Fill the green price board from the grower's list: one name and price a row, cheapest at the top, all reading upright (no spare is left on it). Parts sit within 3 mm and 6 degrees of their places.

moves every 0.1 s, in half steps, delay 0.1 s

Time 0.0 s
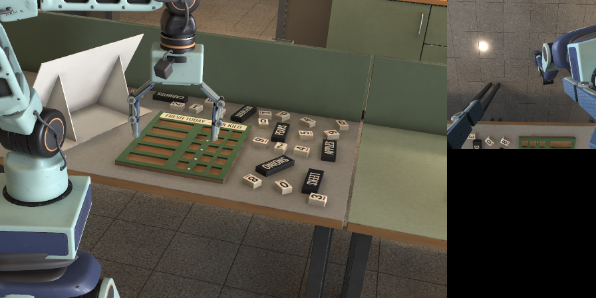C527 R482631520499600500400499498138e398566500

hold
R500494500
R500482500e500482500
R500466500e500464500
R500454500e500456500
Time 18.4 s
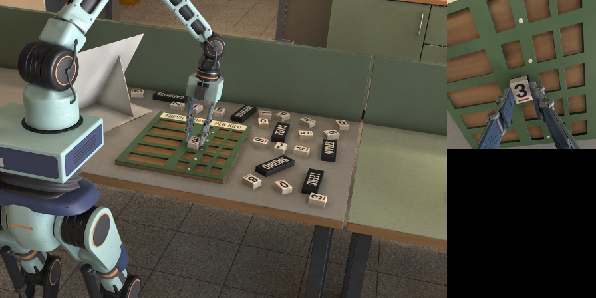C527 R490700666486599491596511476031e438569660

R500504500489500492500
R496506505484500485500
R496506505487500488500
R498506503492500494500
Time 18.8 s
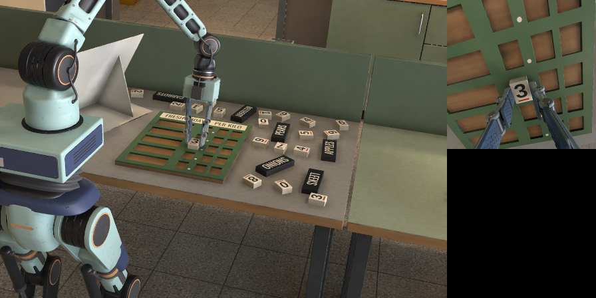C527 R490701666493598483597502475031e434570664

R499504502
R499502502500500500500
hold
hold
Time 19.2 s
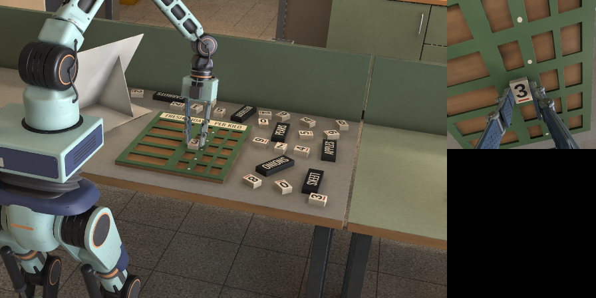C527 R489701666495598480597500475031e432572666

R500502500500500500510
R500502500500500500506
hold
hold
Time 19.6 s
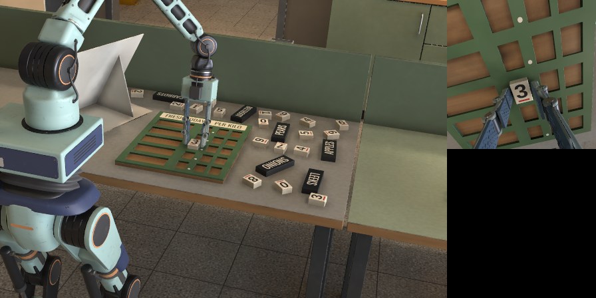C527 R489702666495598481597500475037e432572666

R500490500
R499476502
R496468512
R491470531500498500500e485486494
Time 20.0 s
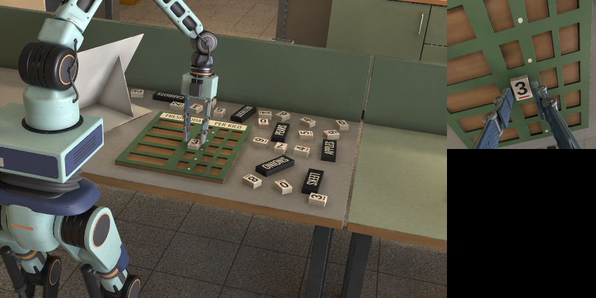C527 R489698667495598481597500475037e431570666

R483474555500492500509
R476476577500480500500
R473476592500466500500
R471478601500456500500
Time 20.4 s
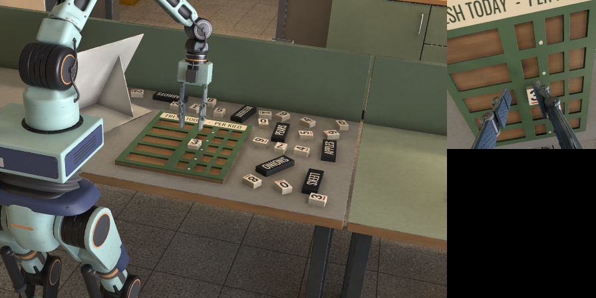C527 R485692680497598480599500486046e426568666

R470482603500450500500
R470484600502448501500
R470484603502448501500
R473484602502448501500
